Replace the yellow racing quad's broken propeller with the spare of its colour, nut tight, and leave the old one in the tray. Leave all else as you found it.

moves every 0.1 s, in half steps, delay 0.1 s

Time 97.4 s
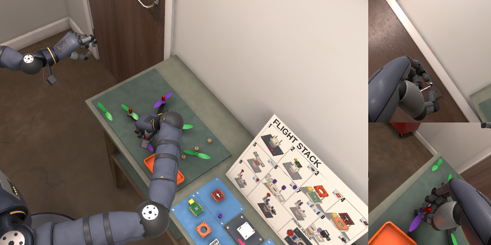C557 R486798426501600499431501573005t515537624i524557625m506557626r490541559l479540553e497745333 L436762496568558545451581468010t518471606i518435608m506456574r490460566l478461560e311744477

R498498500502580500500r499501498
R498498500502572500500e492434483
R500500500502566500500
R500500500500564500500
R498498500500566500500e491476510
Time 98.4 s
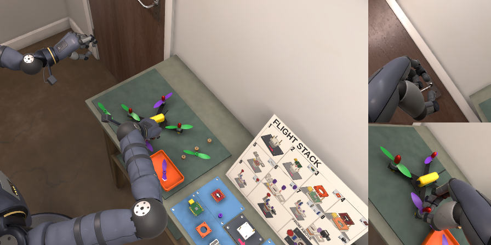C557 R486798426499600500558501582005t515537624i524557625m506556626r490542556l478541551e494726332 L436761495568558545451581468010t518471606i518435608m506456574r490460566l479461560e311744477

R500500502500604498500e465490588
R500500502500606500500
R501498502498606500500e457504588
R500500502498606501500
R500500500498606501500
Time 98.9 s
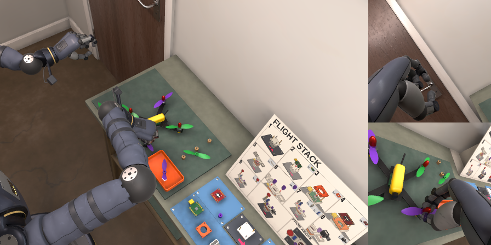C557 R486798427500600501600500500005t515537624i524557625m506556626r490542556l478541551e486725353 L436762496568558545451581468010t518471606i518435608m506456574r490460566l479461560e312744477

R500500500500606502500e460528568
R498500500500604500500
R498500500498594500500e460520550
R498500500498576501500
R500498500500542502500
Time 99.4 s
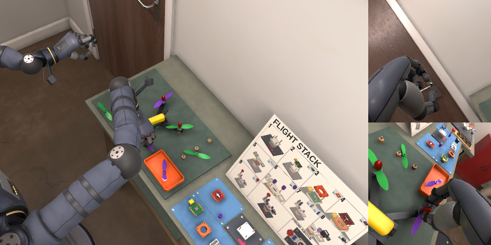C557 R486798427500600500559500419005t515537624i524557625m506556626r490542556l478541551e476732370 L436762496568558545451581468010t518471606i518435608m506456574r490460566l478461560e311744477

R500500498
R500498498502502500500t501510498i499496499m499495498r500501499l500501499
Rt501508498m500496498l500501500
Rr500501500
Rt501506498i499497499m500497499
